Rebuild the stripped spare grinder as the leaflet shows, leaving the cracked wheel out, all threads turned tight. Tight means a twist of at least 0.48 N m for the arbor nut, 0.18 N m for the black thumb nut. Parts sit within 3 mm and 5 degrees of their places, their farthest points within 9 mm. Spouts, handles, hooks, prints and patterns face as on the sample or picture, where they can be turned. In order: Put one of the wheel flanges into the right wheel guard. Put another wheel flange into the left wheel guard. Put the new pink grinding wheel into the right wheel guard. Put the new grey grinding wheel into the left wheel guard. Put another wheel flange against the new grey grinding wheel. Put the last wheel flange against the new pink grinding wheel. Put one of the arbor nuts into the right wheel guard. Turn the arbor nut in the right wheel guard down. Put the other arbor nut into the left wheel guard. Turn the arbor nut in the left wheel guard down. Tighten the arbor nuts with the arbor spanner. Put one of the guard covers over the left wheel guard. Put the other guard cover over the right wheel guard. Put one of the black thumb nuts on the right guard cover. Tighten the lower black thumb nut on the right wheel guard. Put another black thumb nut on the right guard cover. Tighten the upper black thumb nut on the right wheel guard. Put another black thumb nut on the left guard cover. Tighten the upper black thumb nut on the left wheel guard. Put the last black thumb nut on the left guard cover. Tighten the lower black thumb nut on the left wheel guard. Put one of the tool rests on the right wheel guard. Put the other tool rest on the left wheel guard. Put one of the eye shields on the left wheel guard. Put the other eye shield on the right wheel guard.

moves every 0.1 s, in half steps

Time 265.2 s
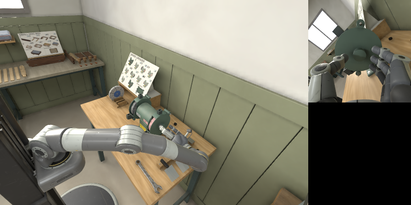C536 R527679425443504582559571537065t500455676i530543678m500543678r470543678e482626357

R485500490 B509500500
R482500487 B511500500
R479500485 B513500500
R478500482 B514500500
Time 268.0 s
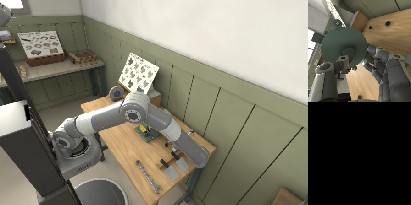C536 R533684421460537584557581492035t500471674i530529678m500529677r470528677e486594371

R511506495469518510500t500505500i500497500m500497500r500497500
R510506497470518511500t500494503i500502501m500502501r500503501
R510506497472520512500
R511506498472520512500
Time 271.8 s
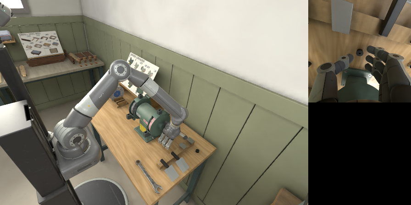C536 R534709426487599511435500424035t500469676i530529678m500528678r470528678e462588434

R498526499
R498522499
R500518500
R500510500
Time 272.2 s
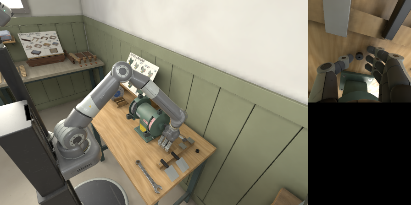C536 R534714426487599511436500423035t500469676i530529678m500528678r470528678e463590435

hold
hold
Rt500509500i500492500m500492500r500493500
Rt500512500i500488500m500489500r500489500
Rm500489500r500489500
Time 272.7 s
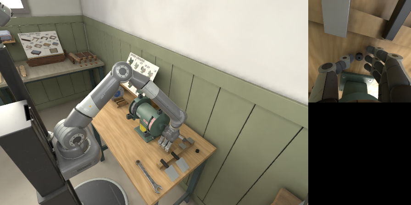C536 R534715426487599510436499424025t500475676i530524678m500523678r470524678e463590435

Rt500503499i500498500m500499500r500499500
Rt500502499i500503500m500500499r500502500
Rt500501499i500503500
Rt500504499i500498500m500495499r500498500
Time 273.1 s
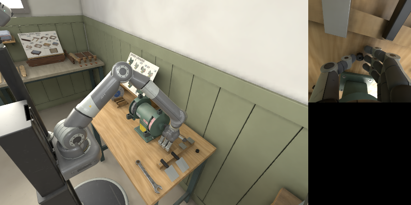C536 R534715426487599510436500423022t500477676i530521678m500523678r470521678e463590435

hold
hold
hold
hold
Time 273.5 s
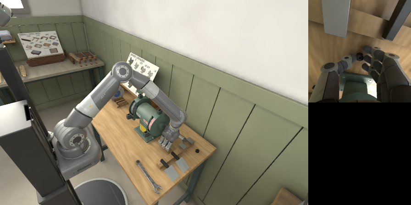C536 R534715426487599510436500424021t500478676i530518678m500522678r470519678e463590435

R507502505500506497500e496508512
R516502509496514495500
R519502511493518495500
R524502512492520494500
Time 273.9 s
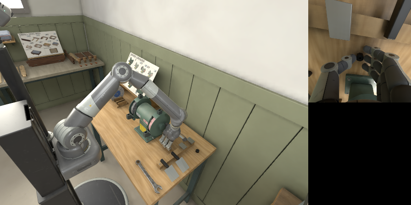C536 R537715427491599508428499431021t500478676i530518678m500522678r470519678e462592439

R525502513491522491500
R524502512491522491500
R522502513493520493500
R524504512493520493500
